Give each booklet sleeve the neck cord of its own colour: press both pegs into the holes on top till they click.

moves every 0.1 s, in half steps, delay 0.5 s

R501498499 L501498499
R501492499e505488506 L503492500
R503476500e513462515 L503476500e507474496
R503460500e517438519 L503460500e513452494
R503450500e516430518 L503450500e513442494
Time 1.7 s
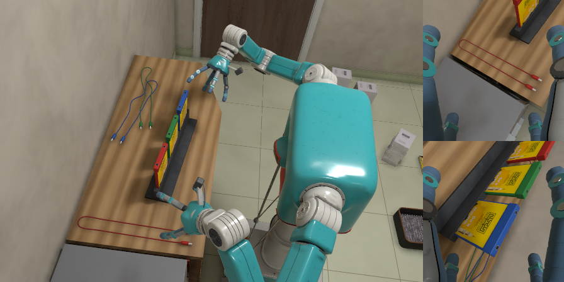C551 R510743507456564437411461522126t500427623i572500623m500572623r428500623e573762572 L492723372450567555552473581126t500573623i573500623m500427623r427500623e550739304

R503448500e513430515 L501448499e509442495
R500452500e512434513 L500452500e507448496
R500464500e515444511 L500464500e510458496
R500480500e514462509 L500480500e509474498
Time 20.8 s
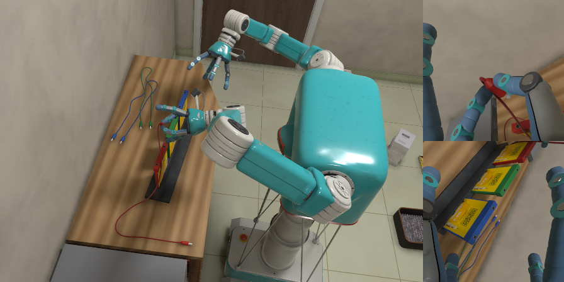C551 R510728508456564437411461522126t500427623i572500623m500572623r428500623e579737579 L477725442401517498497500600005t500509622i575500622m500490621r424500622e518671388

L492532494
L494518500
hold
hold
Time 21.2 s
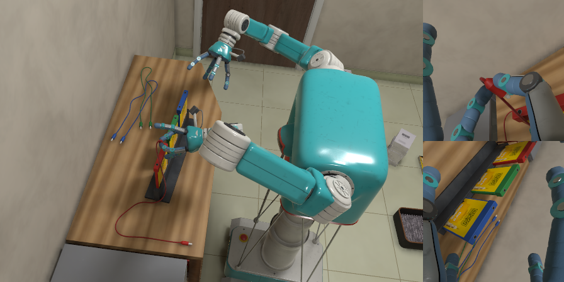C551 R510728507456564437411461522126t500427623i572500623m500572623r428500623e579737579 L476736434401517498498500600005t500509622i575500622m500490621r424500622e516675386

hold
hold
hold
hold
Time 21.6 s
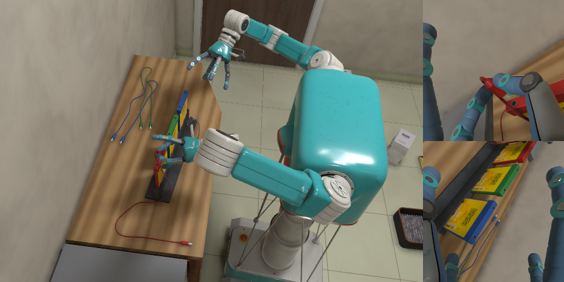C551 R510728507456564437411461522126t500427623i572500623m500572623r428500623e579737579 L474742432401517498498500600005t500509622i575500622m500490621r424500622e514679387

hold
hold
hold
L502508496
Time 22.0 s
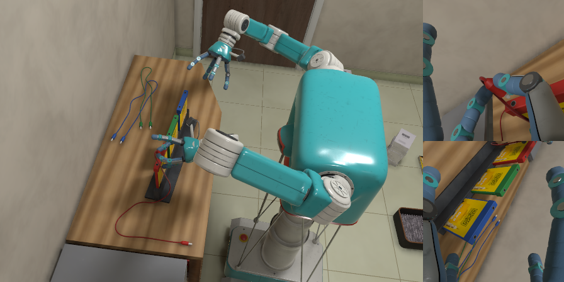C551 R510728507456564437411461522126t500427623i572500623m500572623r428500623e579737579 L474742433401517498498500600005t500509622i575500622m500490621r424500622e514679387

L501520492
L496520490
L494516490
L492510491
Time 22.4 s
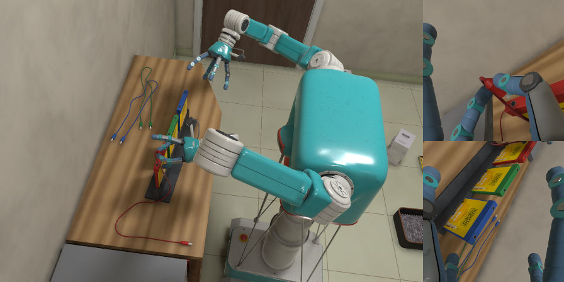C551 R510728507456564437411461522126t500427623i572500623m500572623r428500623e579737579 L474742433401517498498500600005t500509622i575500622m500490621r424500622e514679387

L495508494
L500508497
L506508500
L506508500
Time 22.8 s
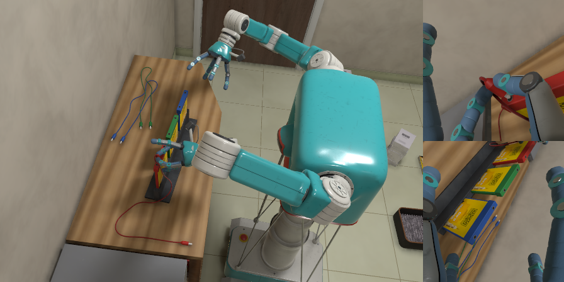C551 R510728507456564437411461522126t500427623i572500623m500572623r428500623e579737579 L473746431401517498498500600005t500509622i575500622m500490621r424500622e513682387

L504510499501500499500
L503512500500500497500
L503514500499500496500
hold
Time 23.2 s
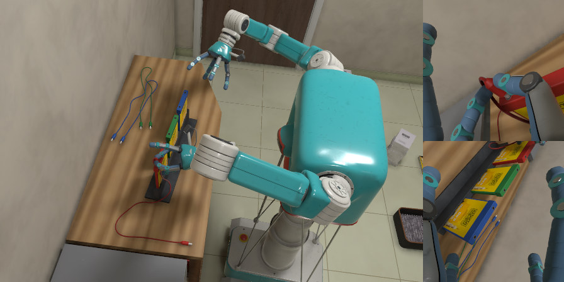C551 R510728507456564437411461522126t500427623i572500623m500572623r428500623e579737579 L472748430401516498498500600005t500509622i575500622m500490621r424500622e512683387

hold
L501502499
L501498499500500500500
hold
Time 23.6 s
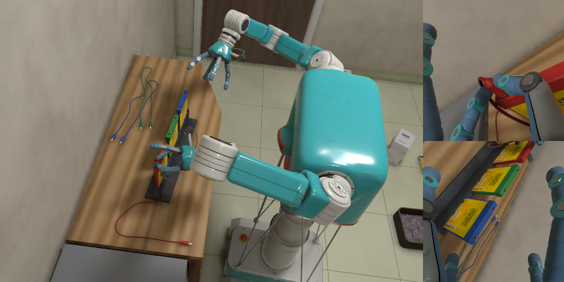C551 R510728507456564437411461522126t500427623i572500623m500572623r428500623e579737579 L473750430402517497497500600005t500509622i575500622m500490621r424500622e512685387

L503498500
hold
hold
hold
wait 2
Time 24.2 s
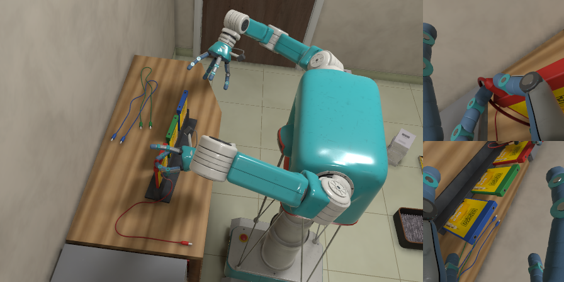C551 R510728507456564437411461522126t500427623i572500623m500572623r428500623e579737579 L473750430402517497497500600005t500509622i575500622m500490621r424500622e512685387

L503496500t500481486i504500498m500528478r496500498
Lt500494496i511500494m500512493r488500494
Lt500504501i515500491m500498501r484500490
L497488500500500497500t500506501i513500492m500496502r486500490
L497482500502500493500t500499499i511500492m500502499r491500492
L499484499t500488494i504500498m500516491r495500496
Lt500480488i496500503m500527481r499500499
Lr503500502
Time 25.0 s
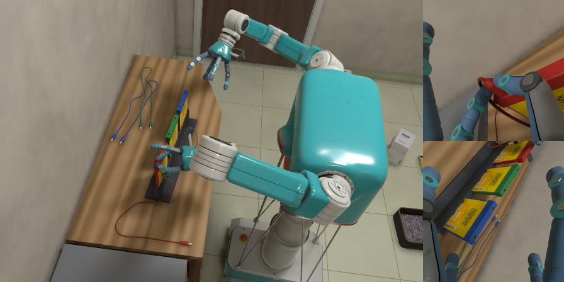C551 R510728507456564437411461522126t500427623i572500623m500572623r428500623e579737579 L473750430402517497497500600007t500510622i582500618m500489622r416500618e512685387

Lt500490494i495500504m500518488r505500503
L501504499500500497500t500489493i494500504m500519486r503500502
L501506499499500496500t500487491i494500504m500522483r501500500
L501510499499502496500t500486490i494500504m500523481
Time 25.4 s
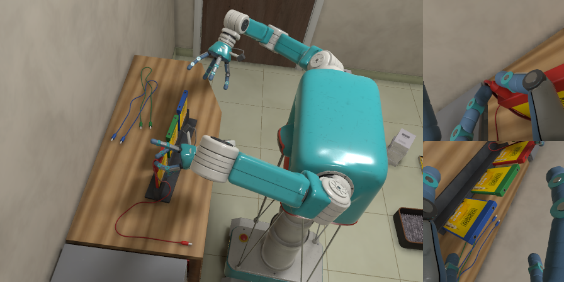C551 R510728507456564437411461522126t500427623i572500623m500572623r428500623e579737579 L472748430402520498497499600000t500506619i592500612m500493620r409500613e513682385

L501512499499502496500i494500503r498500499
L501516499500500494500m500524481
L501518499
Li496500502
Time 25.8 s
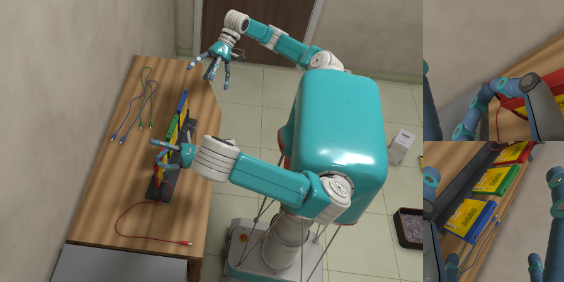C551 R510728507456564437411461522126t500427623i572500623m500572623r428500623e579737579 L472747430402521498497499600000t500505619i586500616m500494620r416500618e513682385

hold
hold
hold
L501514499
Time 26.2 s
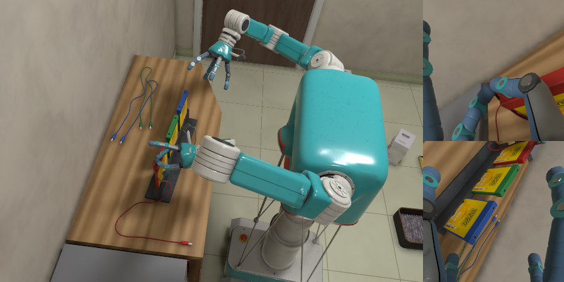C551 R510728507456564437411461522126t500427623i572500623m500572623r428500623e579737579 L472747430402521498498499600000t500504619i579500620m500494620r416500618e513682384

L501510499497500497500
L501508499
hold
hold
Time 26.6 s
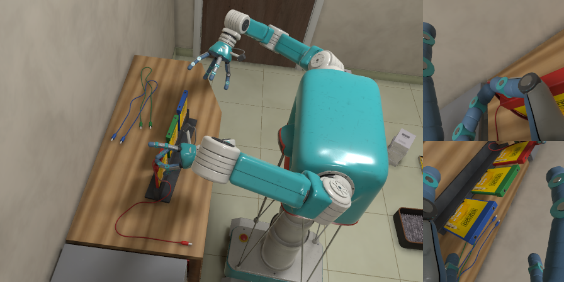C551 R510728507456564437411461522126t500427623i572500623m500572623r428500623e579737579 L472747430402521498497499600000t500504619i576500622m500494620r415500618e513682384

L503502500e502498506
L501498501500500500500t500491494i505500497m500517488r497500498e502494506
L501498501t500502501i512500493m500503498r493500495
L503498500501500501500t500510504i515500491m500492503
L508500501501500504500t500511505i514500490m500490504r491500493
L513500499499500508500t500509504i510500493m500490504
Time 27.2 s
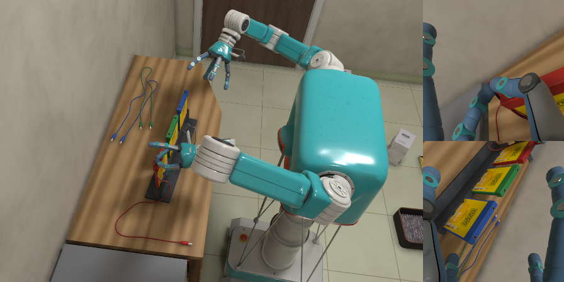C551 R510728507456564437411461522126t500427623i572500623m500572623r428500623e579737579 L472747430402521497497499600000t500505619i576500622m500494620r415500618e513681385

L511504498498500507500t500503501i506500495m500496501r497500497
L507510499m500499500r497500497
L504508499r497500497
Lr498500498
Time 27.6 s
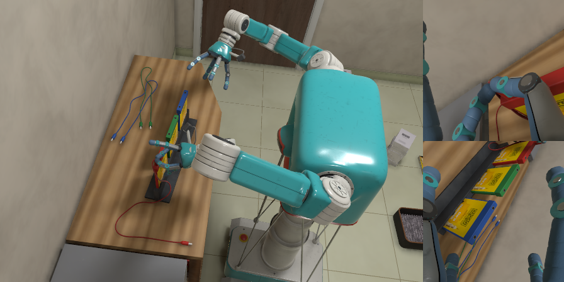C551 R510728507456564437411461522126t500427623i572500623m500572623r428500623e579737579 L473747430402520498497499600009t500511622i590500614m500489622r408500613e513681386

hold
hold
Lr498500498
Lr498500498
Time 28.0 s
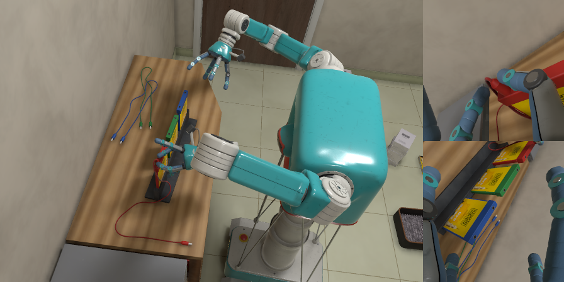C551 R510728507456564437411461522126t500427623i572500623m500572623r428500623e579737579 L474749430401517498497500600016t500514623i595500609m500485623r407500612e512684388

Lr498500498
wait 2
R503494503 L504496499r496500497
R505478517 L521488500
R508458536 L538478501e513476518
R511442555 L541458501r497500497e526452523
R514432565 L534442502r497500497e527446506
R513438558 L521440500r497500497e522452489
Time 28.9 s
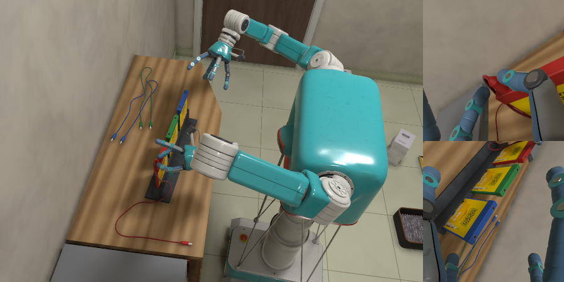C551 R510728508456564437411461522126t500427623i572500623m500572623r428500623e579737579 L475749430401517498497500600016t500514623i596500609m500485623r410500614e512684388

R507452542 L511448498
R504474523 L504468499
R504490507 L503488500
hold
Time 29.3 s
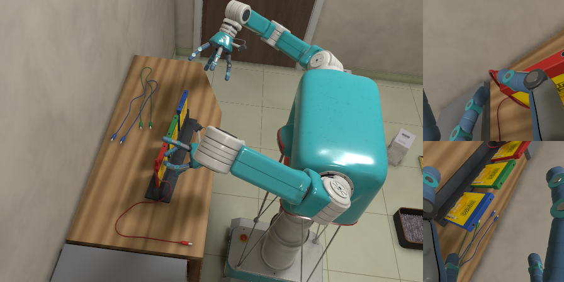C551 R512719517456564437411461522126t500427623i572500623m500572623r428500623e582731582 L481742430401517498498500600016t500514623i596500609m500485623r407500611e517675390

hold
hold
hold
R501496499
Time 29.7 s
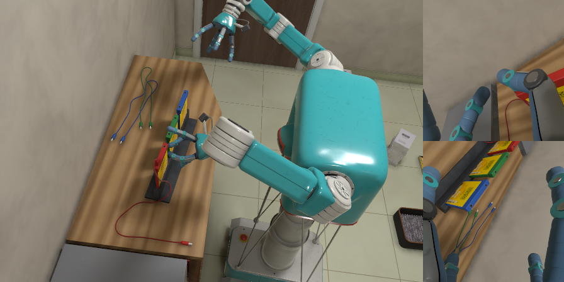C551 R513711525457564437411461522126t500427623i572500623m500572623r428500623e583727583 L484734430401517498497499600016t500514623i596500609m500485623r407500611e519670388

hold
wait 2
B500500504
B500500515
B500500531
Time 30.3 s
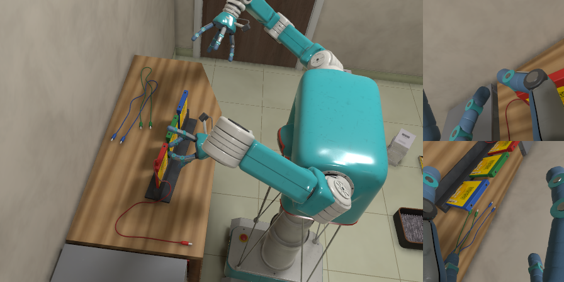C551 R513711525457564437411461522126t500427623i572500623m500572623r428500623e583727583 L484734430401517497497499600016t500514623i596500609m500485623r407500611e519670388

R503496497 B501501547
L500498497 B501502557
R496500498 L497500497 B501503565
R499498499 B501505568
B501507565
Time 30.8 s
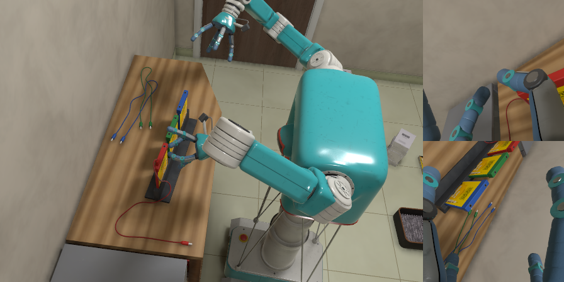C551 R511711523458564436410461519126t500427623i572500623m500572623r428500623e577727582 L484734427402517495495500600016t500514623i596500609m500485623r407500611e522670384

B500510559
B500512550
L501496501499500501500 B501514539
B501515524
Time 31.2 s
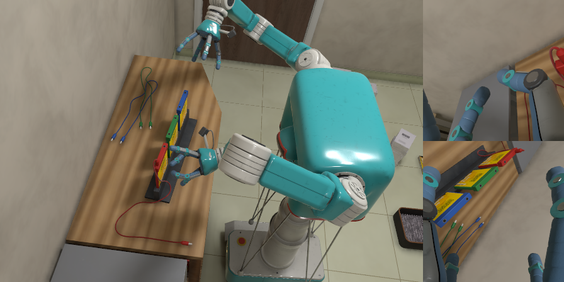C551 R498711505470564429408461503126t500427623i572500623m500572623r428500623e550727575 L488734407404517477477499597016t500514623i596500609m500485623r407500611e533670371

hold
R505496506 L504496504
hold
R503498500 L501498499
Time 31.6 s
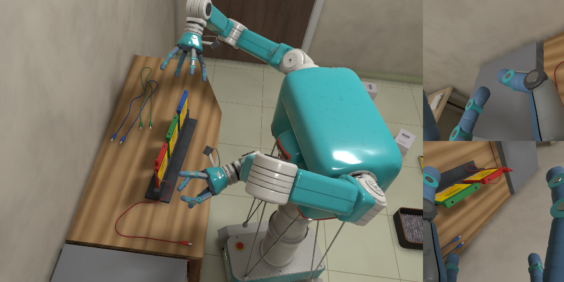C551 R488710488483564425409461487126t500427623i572500623m500572623r428500623e530727567 L495734389409517462461499592016t500514623i596500609m500485623r407500611e545670362

hold
hold
L504496502
hold
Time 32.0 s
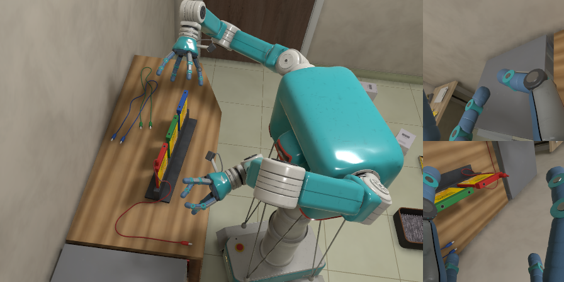C551 R488710486484564425409461485126t500427623i572500623m500572623r428500623e529727566 L497734387410516460459500591016t500514623i596500609m500485623r407500611e546670362

hold
hold
L503502500501500489500t500505500m500495500 B500500500
L506510500503500476500
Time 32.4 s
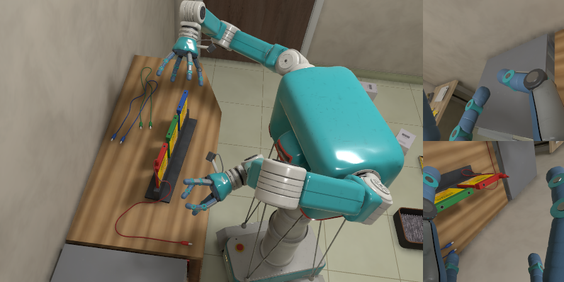C551 R488710485485564425409461485126t500427623i572500623m500572623r428500623e529727566 L497734386410516459459500591016t500514623i596500609m500485623r407500611e546670361

L508512501502500469500m500496500
R501498501 L501518501502502463500
R497500503 L499522501504504462500
L504522502505506463500
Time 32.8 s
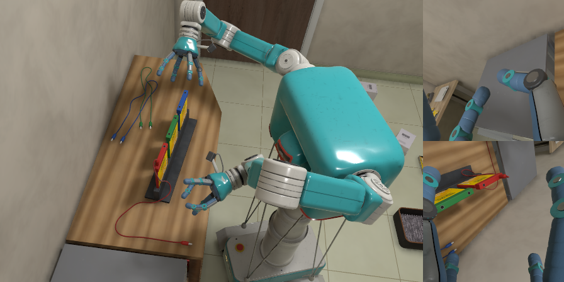C551 R487711485485564425409461485126t500427623i572500623m500572623r428500623e529727566 L497734387410517459459500591016t500515623i596500609m500485623r407500611e548669361

L507522502505508463500
L504526499505508463500e512498474
L504530496505510463500e510502475
L506532498506512465500e508508469
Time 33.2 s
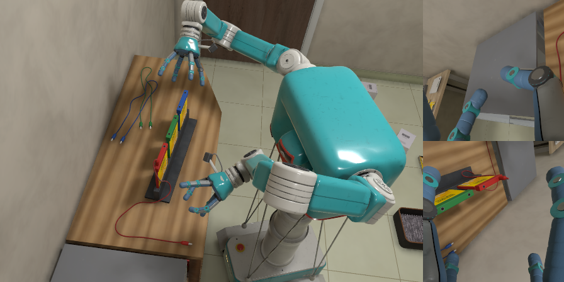C551 R487711485485564425409461485126t500427623i572500623m500572623r428500623e529727566 L498740386419543460461510591025t500519623i596500609m500481623r407500611e550667355

L509538495508516466500e505514466
L509542492509518468500
R500498497 L508550491512520471500
L508558491512524474500
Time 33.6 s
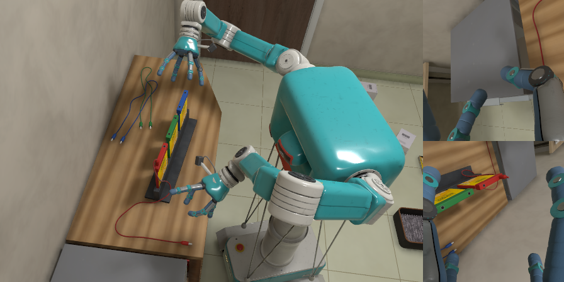C551 R487711485485564425409461485126t500427623i572500623m500572623r428500623e529727566 L498747386432565467471517594025t500519623i596500609m500481623r407500611e552667349

L511566488513528478500
L513570488513528481500
L512566489514524485500e500540470
L509556489510518491500
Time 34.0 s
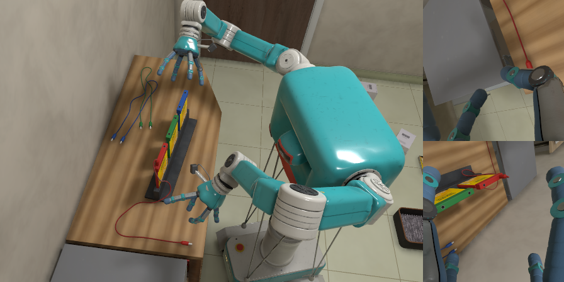C551 R488710485485564425409461485126t500427623i572500623m500572623r428500623e529727566 L500755386445580478485516598025t500519623i596500609m500481623r407500611e553671341

L506530495506510495500
L504508499501504499500
hold
hold
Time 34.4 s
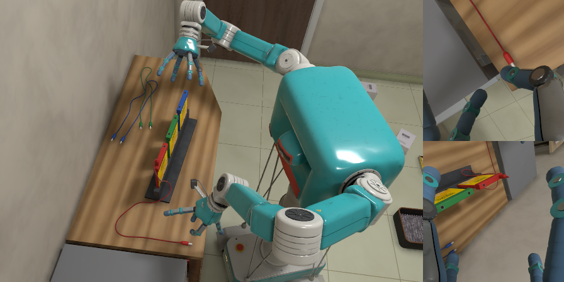C551 R487711485485564425409461485126t500427623i572500623m500572623r428500623e529727566 L503773383457590498509506599025t500519623i596500609m500481623r407500611e553681333

L494506500499500490500
L486514499498500480500
L480520502497500473500
L480524502496500469500
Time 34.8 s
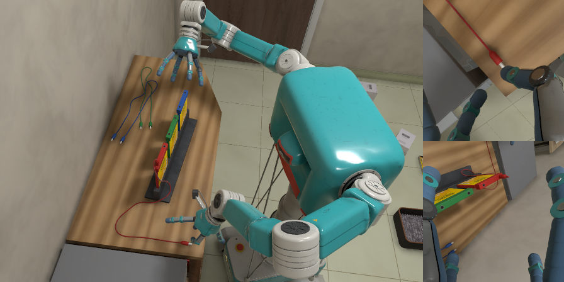C551 R487710485485564425409461485126t500427623i572500623m500572623r428500623e529727566 L503777383459591503514503599025t500519623i596500609m500481623r407500611e553683332

L480526502498500467500
L479526503498500467500
L479528503498500467500
L481530503499500469500
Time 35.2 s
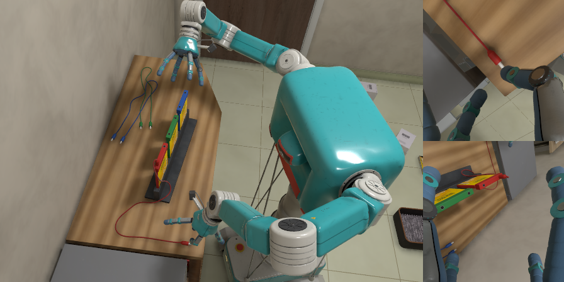C551 R487711485485564425409461485126t500427623i572500623m500572623r428500623e529727566 L501780382469595502514503599025t500519623i596500609m500481623r407500611e550684335

L489534502500500476500
L493536501498500486500
L497532500499500493500
L500524500
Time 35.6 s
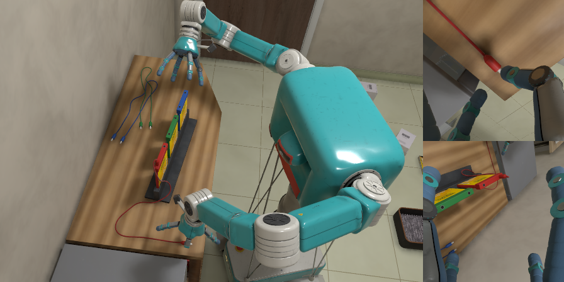C551 R487711485485564425409461485126t500427623i572500623m500572623r428500623e529727566 L497786383493600499515502599025t500519623i596500609m500481623r407500611e543694342

L501512499
Lt500496500m500503500
hold
Lt500495500m500504501
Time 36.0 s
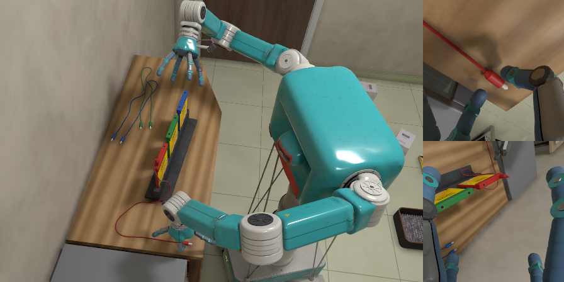C551 R487711485485564425409461485126t500427623i572500623m500572623r428500623e529727566 L495795383510600499515500599025t500519623i596500609m500481623r407500611e539704346

Lt500495500m500504501
Lt500495500
Lt500495500m500504500
L503508500t500495500m500504500
